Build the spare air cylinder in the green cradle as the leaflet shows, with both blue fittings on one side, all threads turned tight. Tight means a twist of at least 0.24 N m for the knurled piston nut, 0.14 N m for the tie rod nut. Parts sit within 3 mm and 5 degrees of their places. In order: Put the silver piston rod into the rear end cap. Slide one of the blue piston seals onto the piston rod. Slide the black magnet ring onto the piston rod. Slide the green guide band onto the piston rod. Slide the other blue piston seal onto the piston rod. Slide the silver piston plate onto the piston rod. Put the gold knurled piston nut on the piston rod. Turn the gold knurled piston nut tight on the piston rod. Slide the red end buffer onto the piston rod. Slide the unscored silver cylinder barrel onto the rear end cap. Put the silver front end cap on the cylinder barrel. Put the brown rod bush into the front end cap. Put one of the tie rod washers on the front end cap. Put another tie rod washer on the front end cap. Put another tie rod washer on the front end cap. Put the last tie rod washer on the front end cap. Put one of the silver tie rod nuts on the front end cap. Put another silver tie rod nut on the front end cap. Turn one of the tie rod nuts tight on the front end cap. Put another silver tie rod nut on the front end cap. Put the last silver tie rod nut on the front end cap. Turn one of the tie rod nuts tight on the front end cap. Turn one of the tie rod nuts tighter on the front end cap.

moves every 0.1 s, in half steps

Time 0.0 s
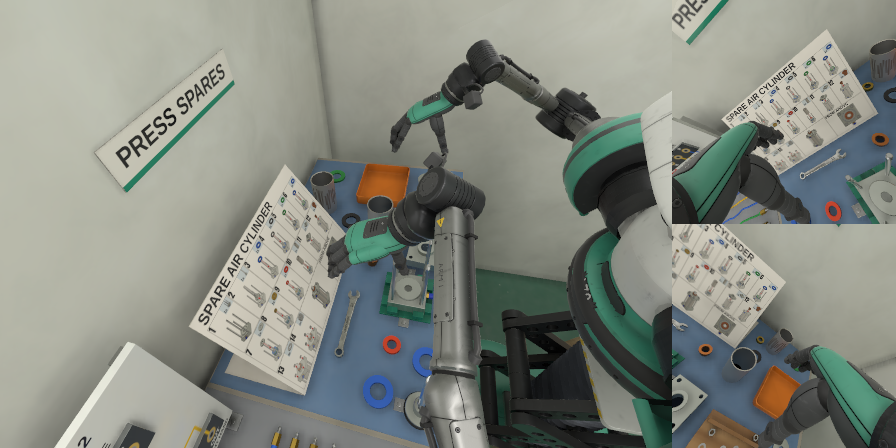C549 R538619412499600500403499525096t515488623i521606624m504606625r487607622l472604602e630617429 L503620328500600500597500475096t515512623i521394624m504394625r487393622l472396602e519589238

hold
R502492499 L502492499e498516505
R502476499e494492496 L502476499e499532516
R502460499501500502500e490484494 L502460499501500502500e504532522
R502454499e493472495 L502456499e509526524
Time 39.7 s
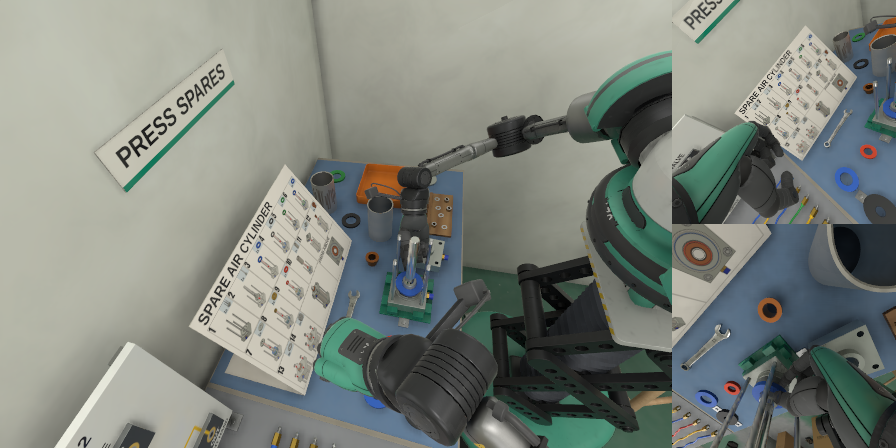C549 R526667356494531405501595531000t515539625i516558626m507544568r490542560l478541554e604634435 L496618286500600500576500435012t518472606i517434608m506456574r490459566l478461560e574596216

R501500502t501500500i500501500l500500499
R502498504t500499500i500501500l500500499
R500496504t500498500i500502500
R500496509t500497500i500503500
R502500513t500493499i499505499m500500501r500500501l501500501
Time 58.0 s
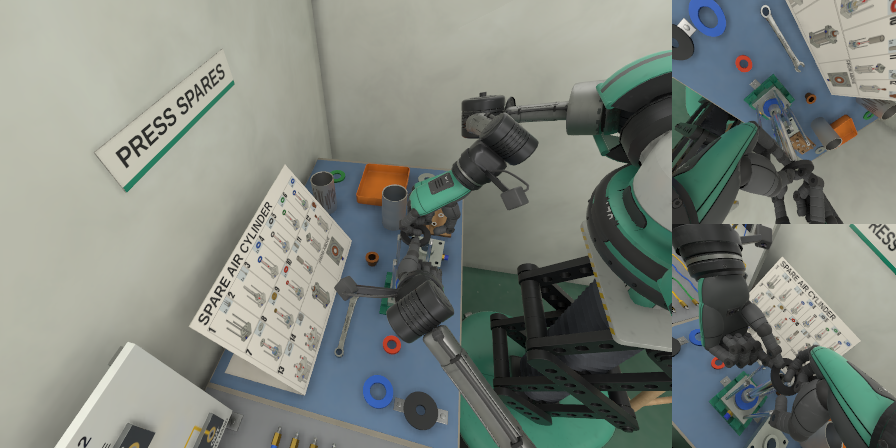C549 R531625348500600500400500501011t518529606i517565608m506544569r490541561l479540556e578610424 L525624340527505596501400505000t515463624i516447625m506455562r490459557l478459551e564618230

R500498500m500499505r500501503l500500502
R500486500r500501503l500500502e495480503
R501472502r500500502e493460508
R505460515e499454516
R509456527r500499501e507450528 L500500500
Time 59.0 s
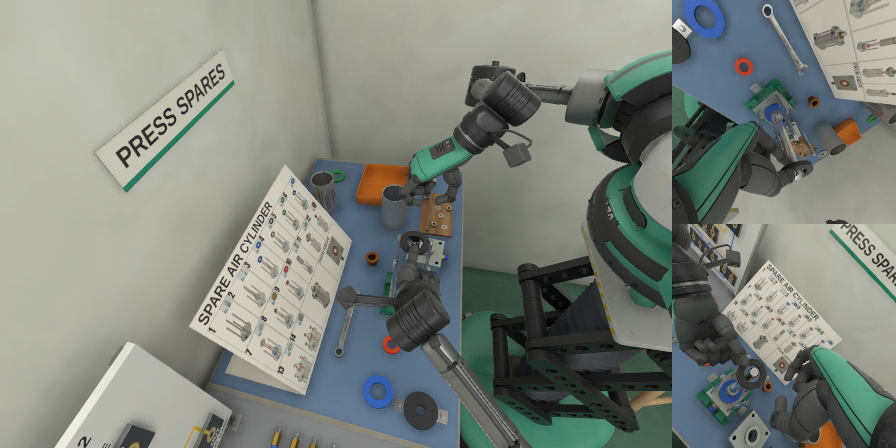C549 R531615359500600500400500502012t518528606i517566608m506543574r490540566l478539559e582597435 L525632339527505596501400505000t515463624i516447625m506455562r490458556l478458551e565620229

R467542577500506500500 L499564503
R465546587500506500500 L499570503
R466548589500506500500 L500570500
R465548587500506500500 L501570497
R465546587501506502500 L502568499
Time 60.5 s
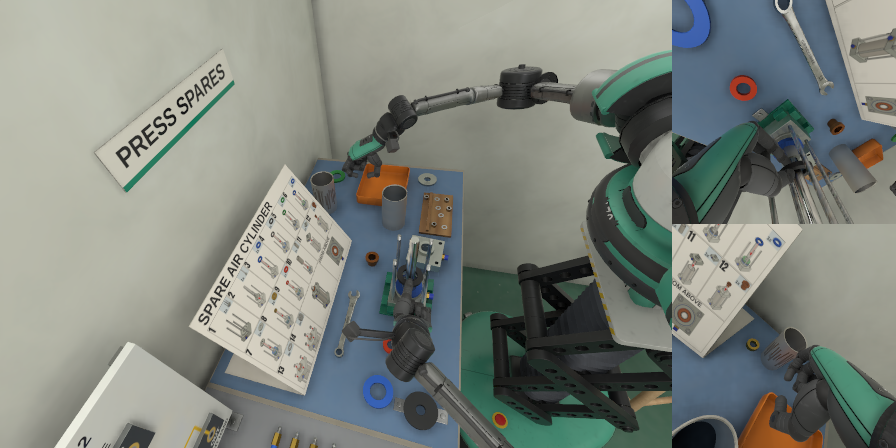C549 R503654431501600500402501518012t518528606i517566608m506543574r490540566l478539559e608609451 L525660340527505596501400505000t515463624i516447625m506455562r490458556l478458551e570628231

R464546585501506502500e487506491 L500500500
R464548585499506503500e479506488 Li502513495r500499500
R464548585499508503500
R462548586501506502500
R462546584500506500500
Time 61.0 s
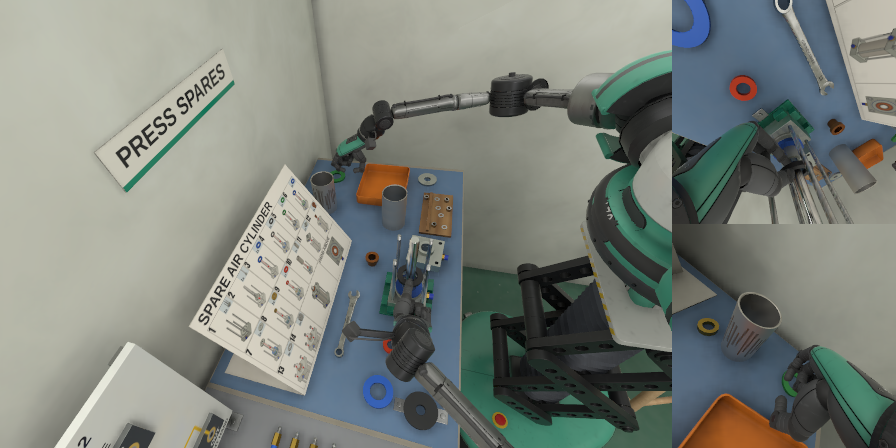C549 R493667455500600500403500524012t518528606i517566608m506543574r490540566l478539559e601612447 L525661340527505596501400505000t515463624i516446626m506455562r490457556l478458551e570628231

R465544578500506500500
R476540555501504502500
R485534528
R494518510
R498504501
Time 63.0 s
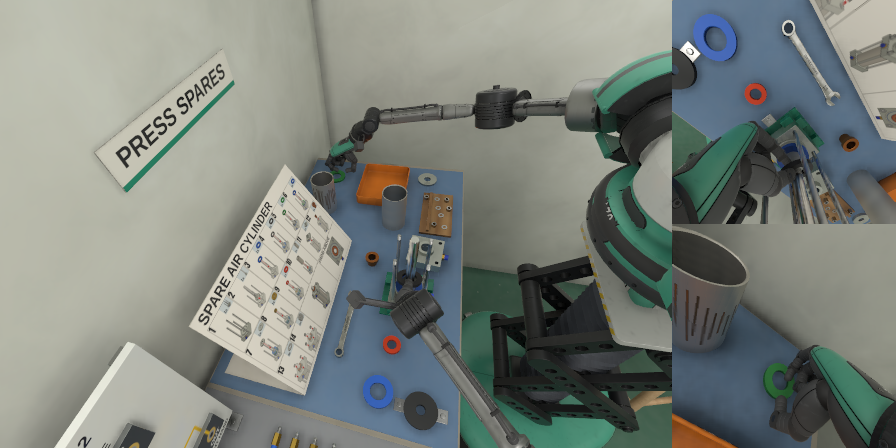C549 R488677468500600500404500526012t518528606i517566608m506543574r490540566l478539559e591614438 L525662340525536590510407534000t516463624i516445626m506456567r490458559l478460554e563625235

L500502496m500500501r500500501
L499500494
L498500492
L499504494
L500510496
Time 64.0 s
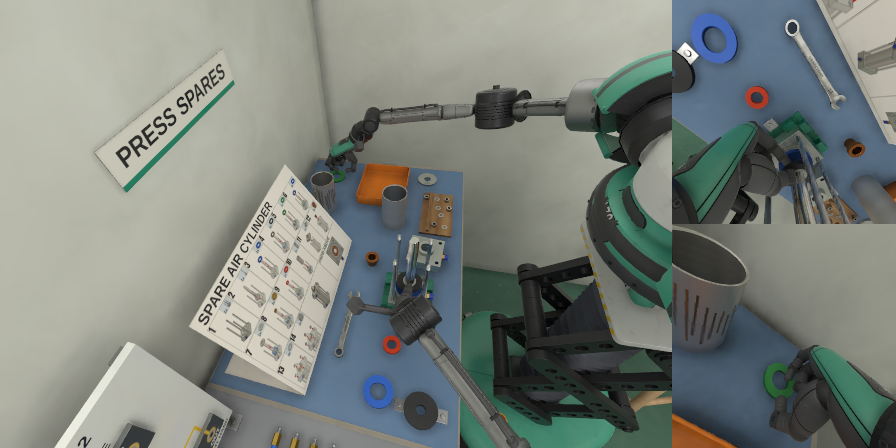C549 R488677468500600500404500526012t518528606i517566608m506543574r490540566l478539559e591614438 L525665339525536590510407535000t516464625i516444626m506456568r490458560l479460554e564626234

L499494494t500502500i500498500
L498496492t501503500i500498500
L496500488t500505500i499494500m500500501r500500501l500500501
L495502485t500503500m500501503r500500502l500501502
L496504482m500501504l500502503
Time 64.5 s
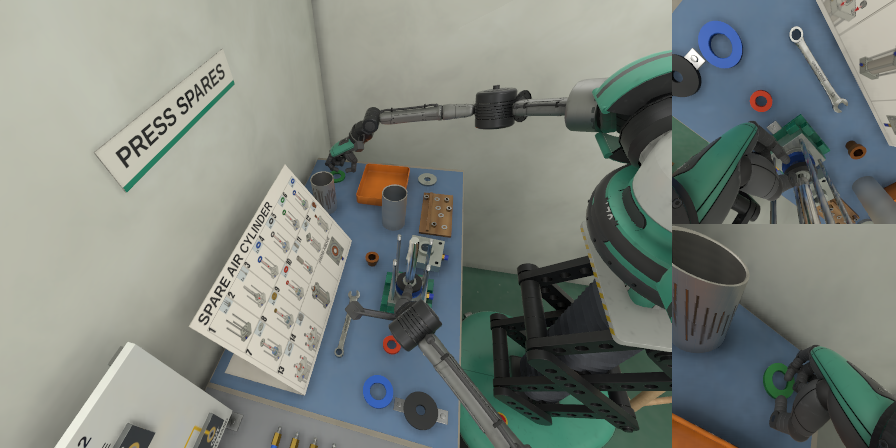C549 R488677468500600500404500526012t518528606i517566608m506543574r490540566l478539559e591614438 L524664336525536590510407535007t516469625i516439626m507456569r490458561l479460555e565625233

L495504476i500499500r500500502
L494502470m500500502r500500502l500500502
L493500468m500500502r500500502
L492498470l501500502
L496498482r500501501
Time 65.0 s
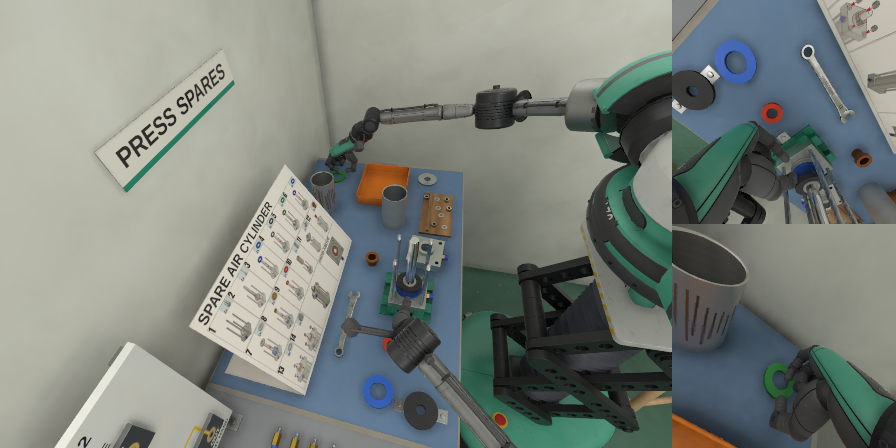C549 R488677468500600500404500526012t518528606i517566608m506543574r490540566l478539559e591614438 L522665329525536590510407534007t516469625i516438626m507457573r490458564l478461559e568622229

Lr500501501
Lr500501501
Lr500501501
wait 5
L520498499506488499500
L539494498514476497500
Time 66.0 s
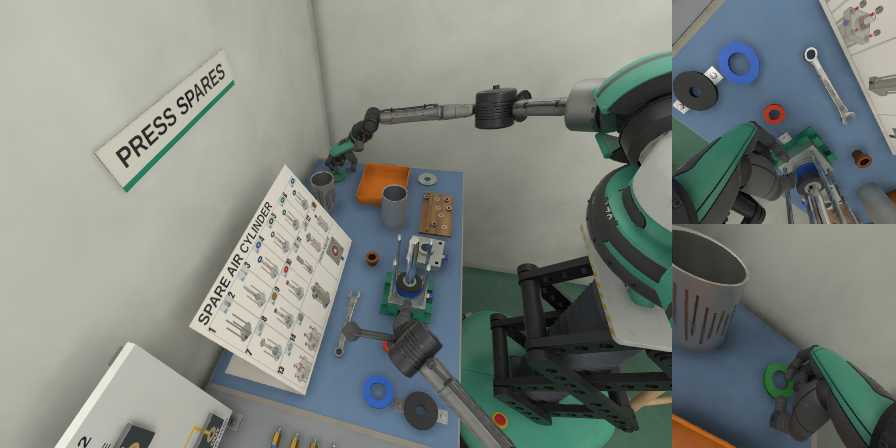C549 R488677468500600500404500526012t518528606i517566608m506543574r490540566l478539559e591614438 L523665328522534591508406533007t516469625i516438626m507457574r490460566l479462560e569620227

L547492496517472498500
L543492496515474499500
L524494499511484499500
L507498501504496498500
hold
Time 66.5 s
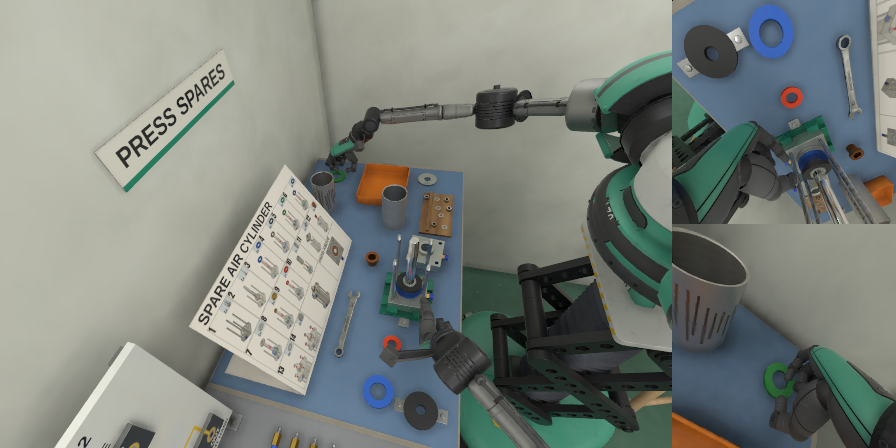C549 R488676468500600500404500526012t518528606i517566608m506543574r490540566l478539559e591614438 L531663328505524597502403524007t516469625i516438626m507457574r490460566l479462560e577613218

hold
L497500513e490508507
L493498526
L490498534
L492500533
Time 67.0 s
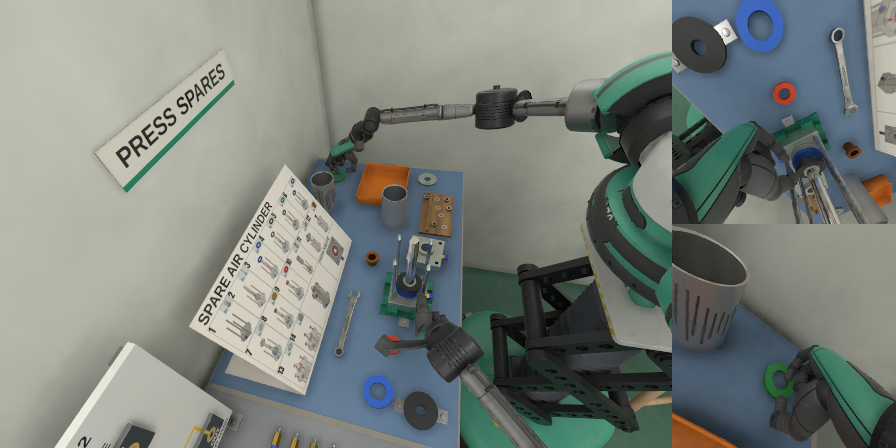C549 R488677468500600500404500526012t518528606i517566608m506543574r490540566l478539559e591614438 L530663333506524597501403524007t516469625i516438626m507457574r490460566l479462560e574617222

L493500526
L495498516
L499498512
L500500509
hold
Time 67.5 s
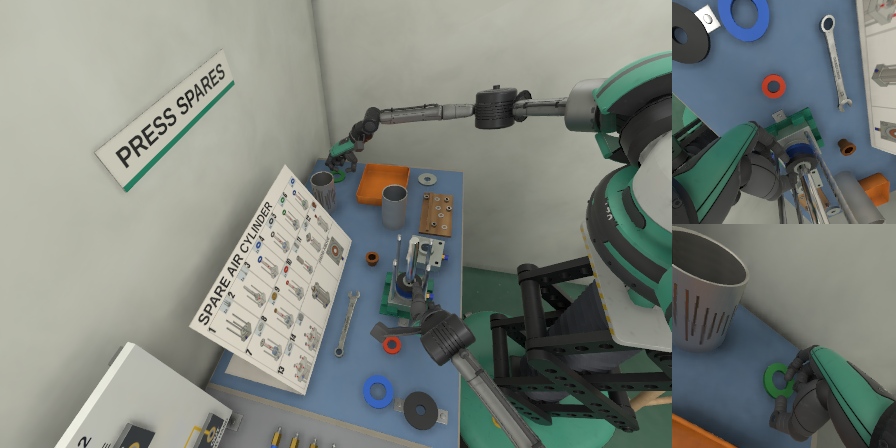C549 R488677468500600500404500526012t518528606i517566608m506543574r490540566l478539559e591614438 L528663337506524597502403524007t516469625i516438626m507457574r490460566l479462560e572622225

hold
hold
Li499500499
L502498495
L504498482
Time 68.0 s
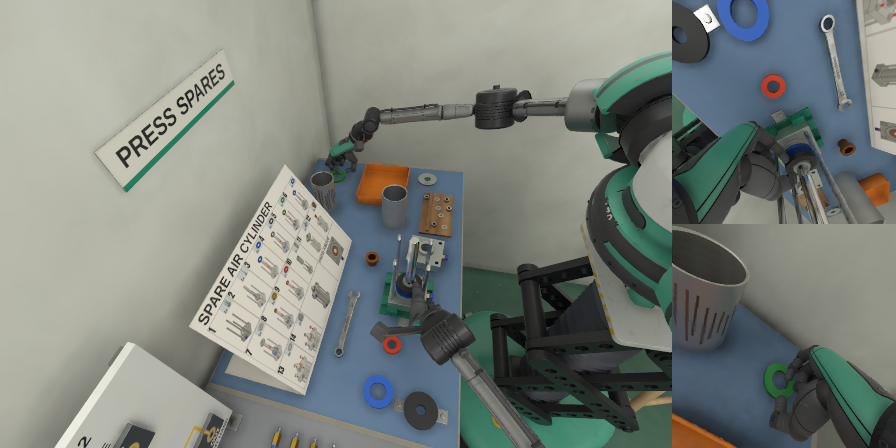C549 R488677468500600500404500526012t518528606i517566608m506543574r490540566l478539559e591614438 L528663337506524597502403524007t516469625i515438625m507457574r490460566l479462560e572621225

L506500472
L508500467
L507500465
L505498470
L505500479
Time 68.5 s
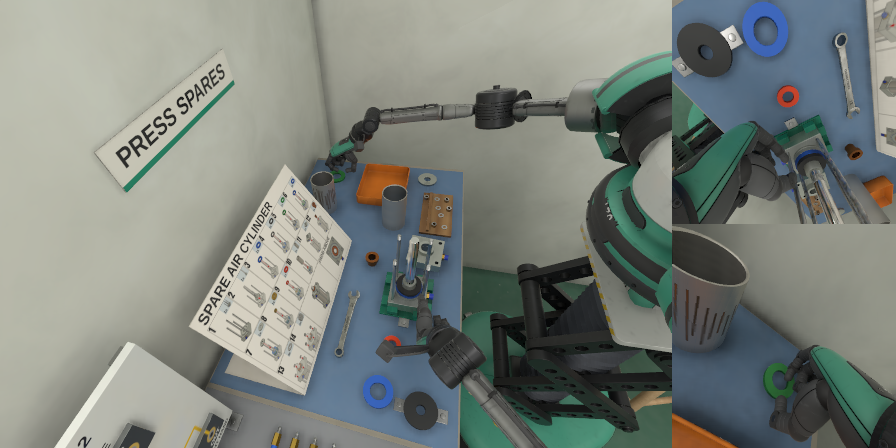C549 R488677468500600500404500526012t518528606i517566608m506543574r490540566l478539559e591614438 L530663329505524597502403524007t516469625i515438625m507457574r490460566l479462560e576614219

hold
hold
hold
R498512505 L501478497
R497524508 L500454496
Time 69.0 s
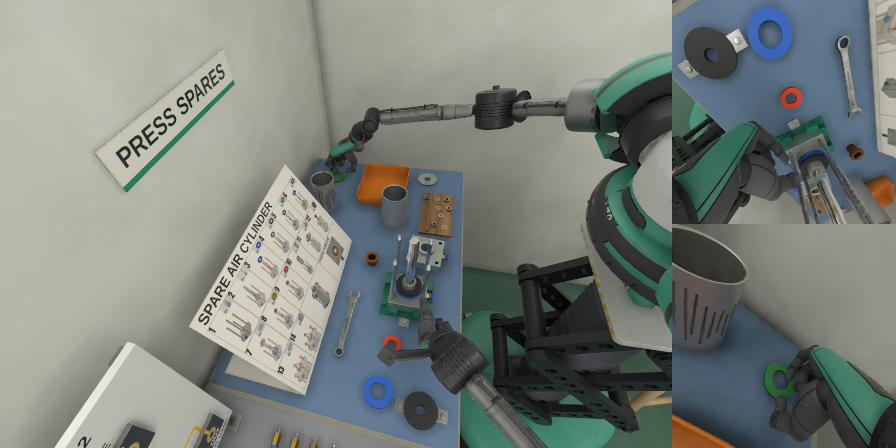C549 R488678469500600500404500526012t518528606i517566608m506543574r490540566l478539559e590614437 L531661327506524597502403524007t516469625i515438625m507457574r490460566l479462560e577612218

R498530505 L500438496
R498530505 L498430496502502499500t500502499i500497500
R499526503 L488418499508510498500t500503499i500496500
R500520500 L476408505514518497500
L467406510519522497500t499502500
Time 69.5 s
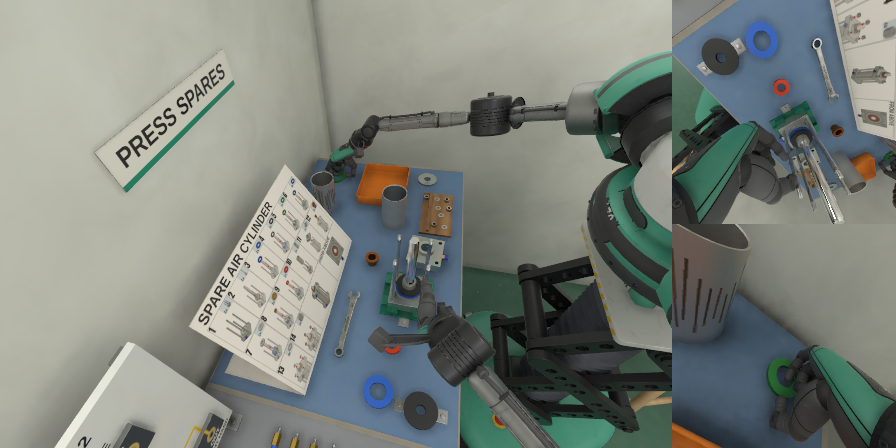C549 R487683470499600501404499526012t518528606i518565607m506543574r490540566l478539559e586615432 L528640327512519597502402519011t516472624i515435625m507457574r490460566l479462560e575607218

R503518501 L464410513521522496500
L469428513519518497500
L478450509513514498500
L487474506506508499500
Ri499503502 L494492505
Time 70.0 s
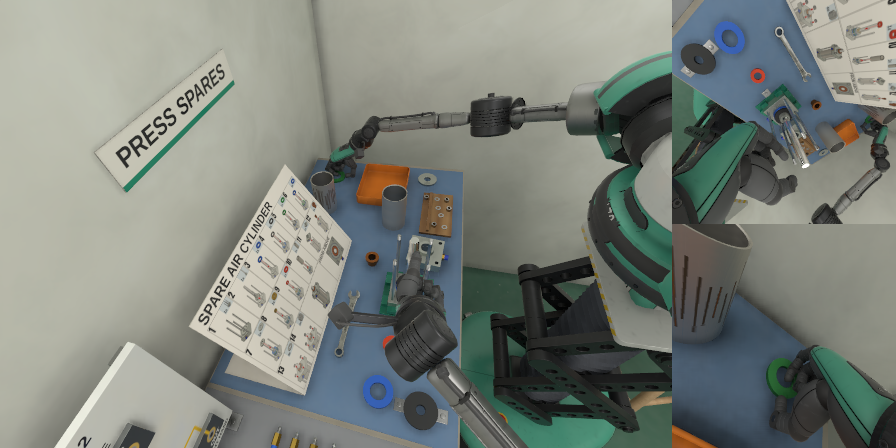C549 R487683470498600501404497526011t518528606i518564606m506543574r490540566l478539559e586616432 L523623329527506596502400505012t515473624i515434625m507457574r490460566l479462560e568613224

hold
Ri499504503
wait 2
Ri499504503 L495502503
Ri499505503 L491502504
L492502506
hold
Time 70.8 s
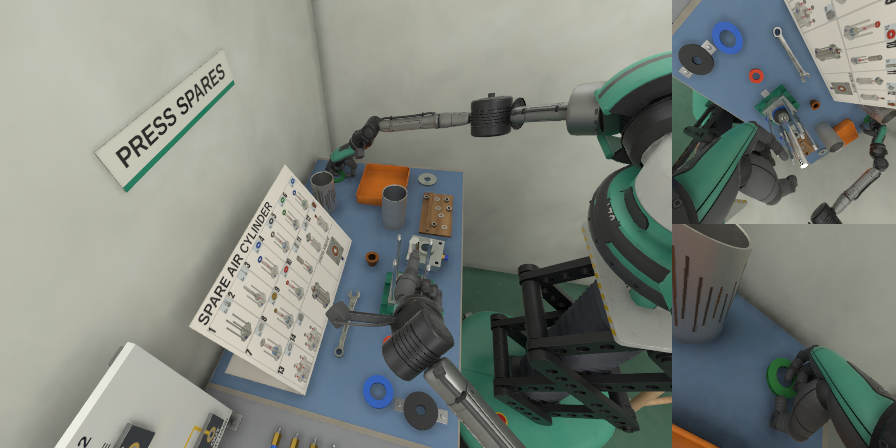C549 R487683470497600501404497526011t518528606i518565608m506543574r490540566l478539559e586616432 L522623329527505596502400505012t515473624i515434625m507457574r490460566l479462560e567613225

hold
hold
R504508500i499506503
R505502497
R509502496
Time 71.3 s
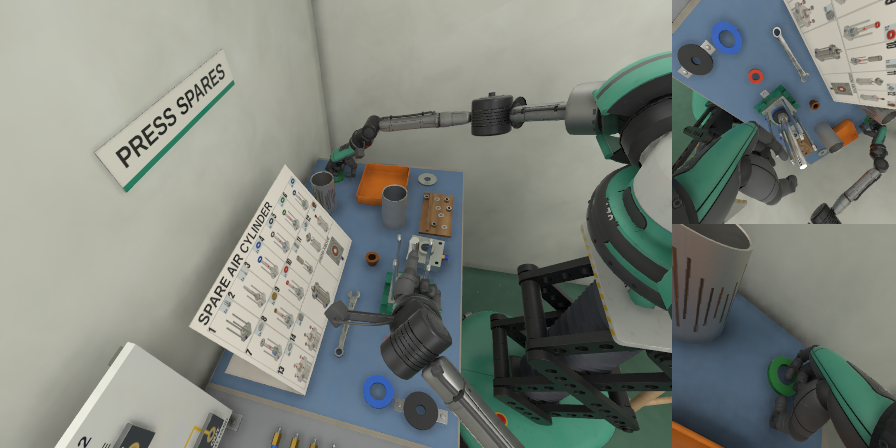C549 R487683470499600501404498526014t518528606i517569610m506543574r490540566l478539559e587616434 L522623329527505596502400505012t515473624i515434625m507457574r490460566l479462560e567613225

R513504494498502496500
R511504495i500500499
Ri501498499
Ri501497499
Rt500502500i501496499
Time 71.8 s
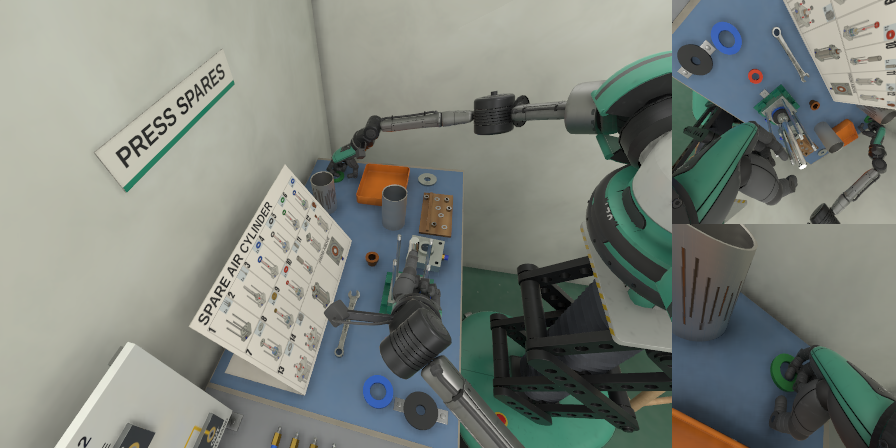C549 R489683469500600500404500527014t518528606i517569609m506543574r490540566l478539559e590617436 L522623330527505596502400505012t515473624i515434625m507457574r490460566l479462560e567613225

Rt500503500i501494499
Ri501494499
Rt500502500i500495500
R500500500i500495500
Rt500502500i500495500
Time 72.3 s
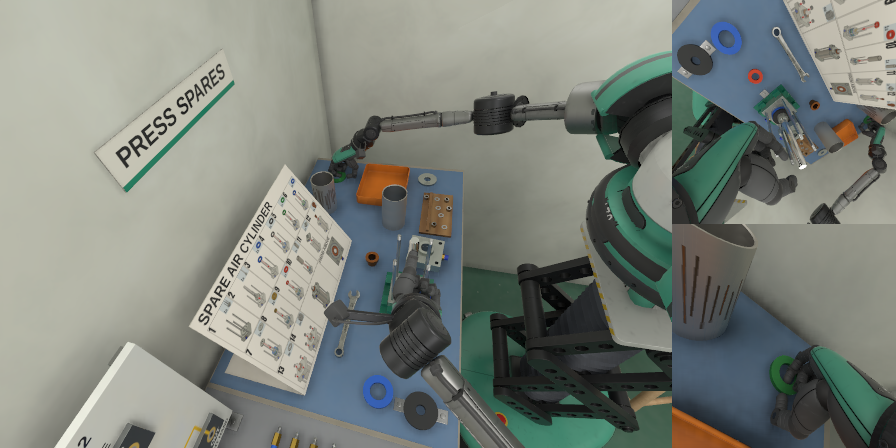C549 R489684469500600500404500527006t518531607i518561608m506543574r490540566l478539559e590617436 L522623330527505596502400505012t515473624i515434625m507457574r490460566l479462560e567613225

Rt500502500i501495500
Rt500503500i501495500
Rt500500499i500499499
Rt500504497i500496497m500500499r500500498l501500499 L500500500
Rt501507496i501493495m500500497r500500497l501500497
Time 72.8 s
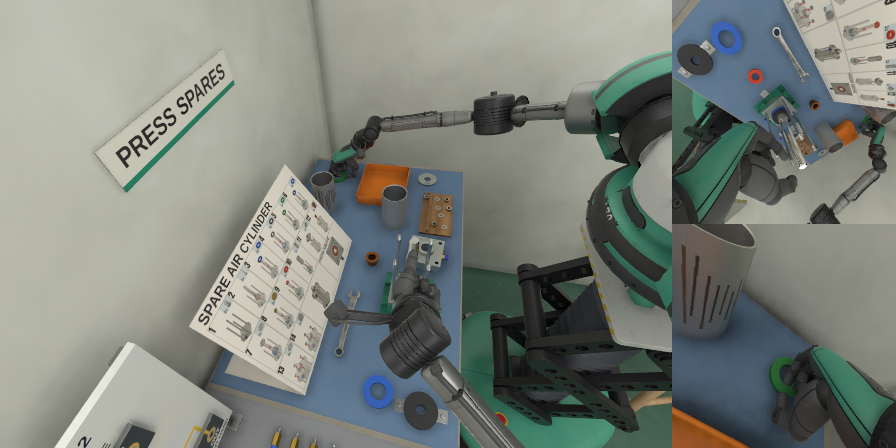C549 R489684469500600500404500527003t518533606i518558608m506543573r490540565l479539559e590617436 L522623330527506596502400505012t515473624i515434625m507457574r490460566l479462560e567613225

Rt501508496i502492495r500500497
Rt501509496i502490495m500500497r500500497l501500497
Rm500500497r500500497
R500498500m500500497r500500497l500500498
R500490500m500500497r500500497l500500498
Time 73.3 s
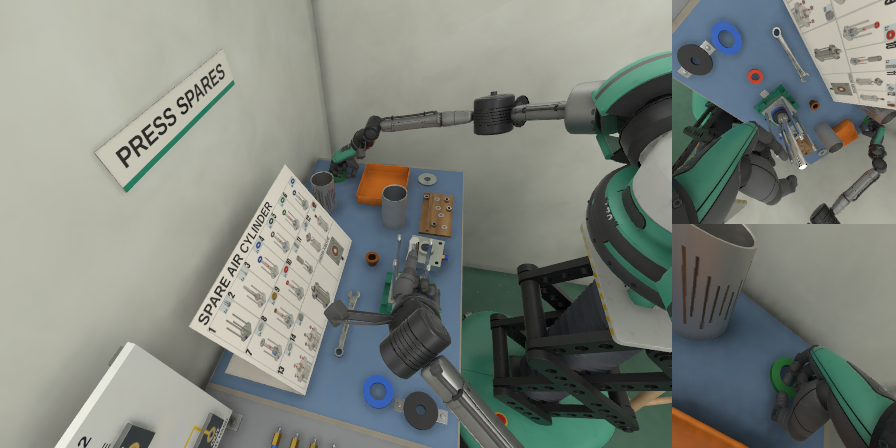C549 R489683469500600500404500527002t519534606i519558608m506543568r490540560l479539554e590617436 L521623330527505596502400505012t515473624i515434625m507457574r490460566l479462560e567613225

R502478499
R502468499t500508496m500500497r500501498l500501498
R502460495
R511454468500498500500e533482535
R524454437500494500500m500501498r499501498l500501499
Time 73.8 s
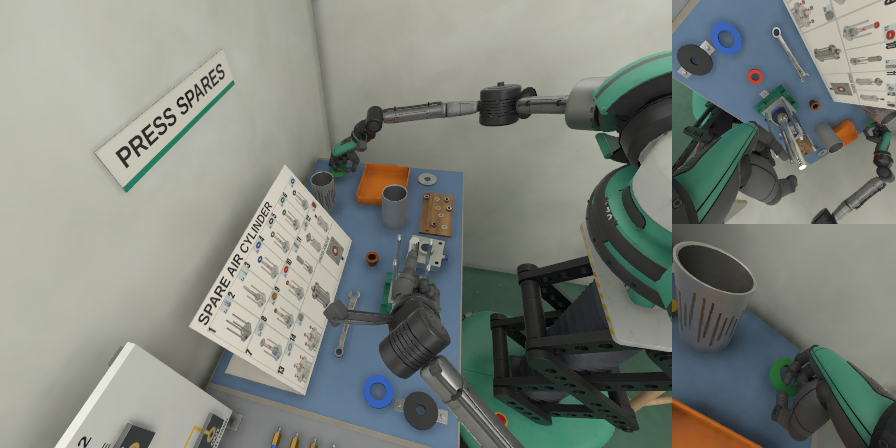C549 R490674464500600500403500526002t519534606i518558608m506543565r490541558l479540552e595614442 L521623330527505596502400505012t515473624i515434625m507457574r490460566l479462560e567613225

R532454417500494500500
R535456409499494498500
R534456407499494498500m500501499r500502499l500501499
R532456408500494500500
R532456408498494501500
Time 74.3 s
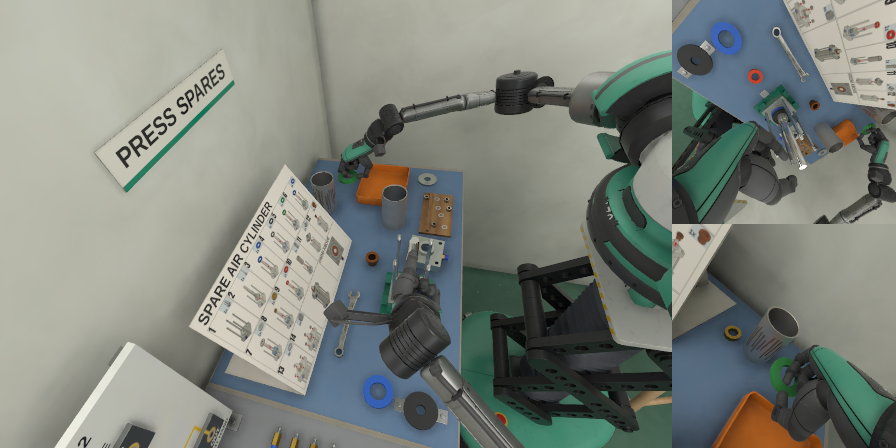C549 R499662440499600501402499521003t519534606i518558608m506545563r490543556l478542551e607611450 L521623330527505596502400505012t515473624i515434625m507457574r490460566l479462560e567613225

R534456407497494499500
R534456407499494498500e503486505
R531456406499494498500
R531456406499494498500
R532456408499494498500
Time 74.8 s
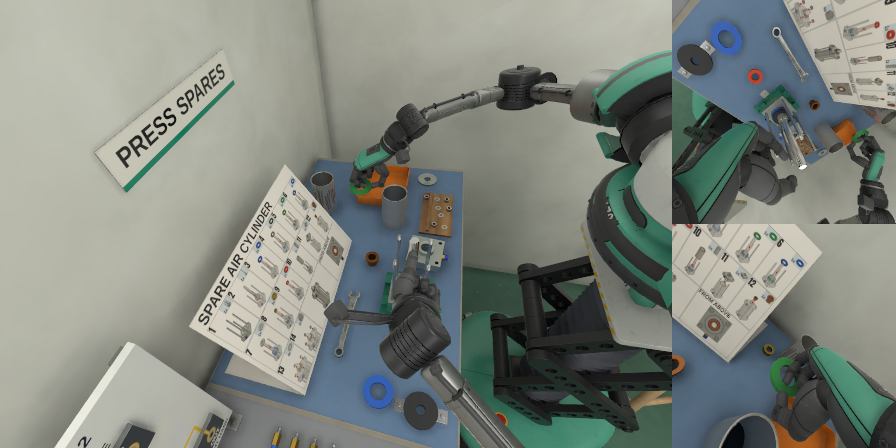C549 R507652417500600500401500516003t519534606i518558608m506545563r490543556l478542551e608609451 L522623330527505596502400505012t515473624i515434625m507457574r490460566l479462560e567613225

R532456408500494500500
R532456408500494500500
R532456408499494498500
R532456408499492498500e465492484
R533456410e461488479
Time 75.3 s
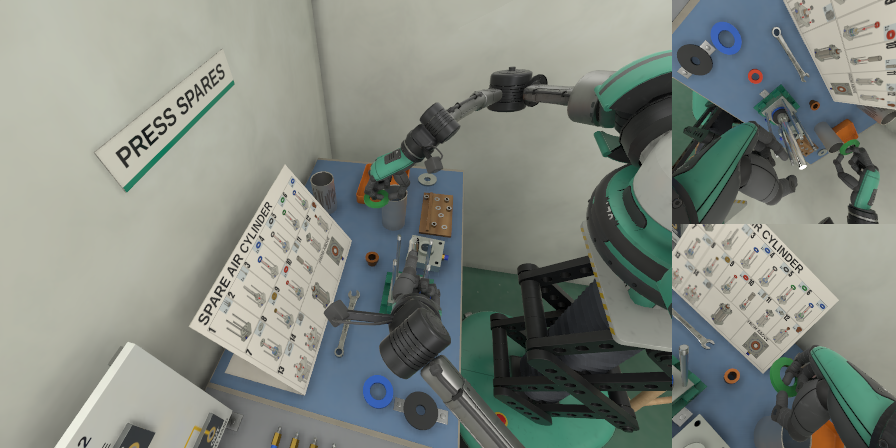C549 R516639389500600500400500510003t519534606i518558608m506545563r490543556l478542551e601608448 L521623330527505596502400505012t515473624i515434625m507457574r490460566l479462560e567613225

R533458410499494498500e455490473
R530458409499494498500
R530458409500494500500
R533456410500494500500t499508497i502489494
R533458410500494500500
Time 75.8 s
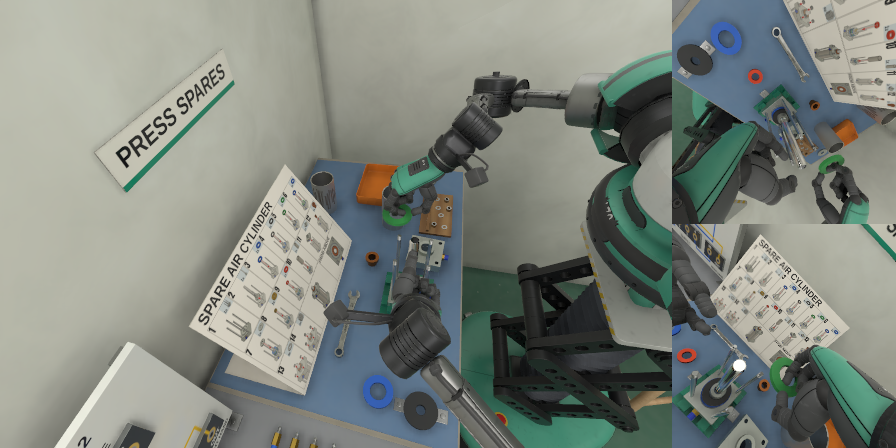C549 R525627363500600500400500505003t518534606i518558609m506545563r490543556l478542551e587605438 L521623330527506596502400505012t515473624i515434625m507457574r490460566l479462560e567613225

R530460413500494500500
R528466421499494498500
R519490448
R508512476e492500488
R504514494
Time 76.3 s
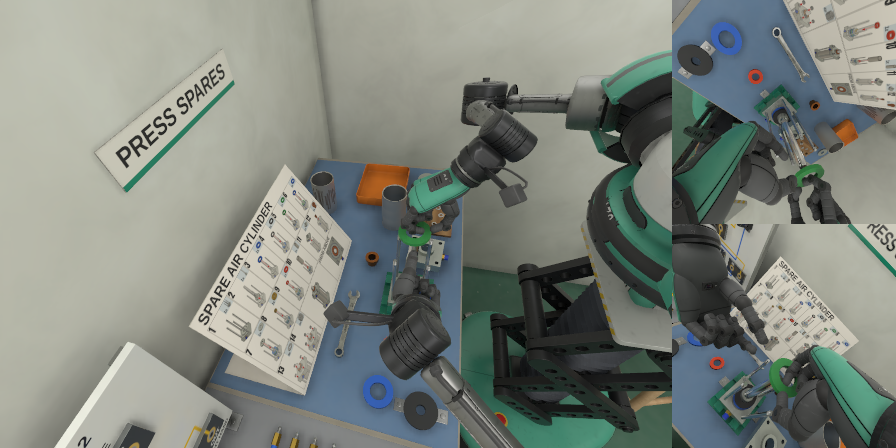C549 R530624349500600500400500501003t518533607i518558609m506545563r490543556l478542551e577603427 L521623329527505596502400505012t515473624i515434625m507457574r490460566l479462560e567613225

R502504499
hold
hold
L504500512
L507502523500498500500
